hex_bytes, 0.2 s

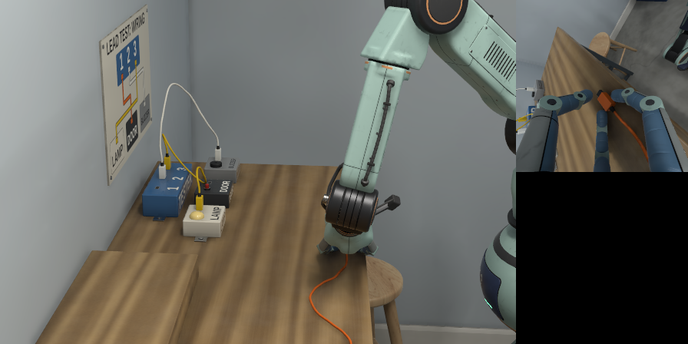R 171 684 1489, 7 60 79, -4 80 -60, 32, tips 0 -24 146, 21 12 146, -21 12 146. Base. Camera 1557, 0 34 94, 100 0 0

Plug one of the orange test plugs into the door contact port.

801822824800800800D3380081B7FD7EE7F47FD8117F37FD800800800
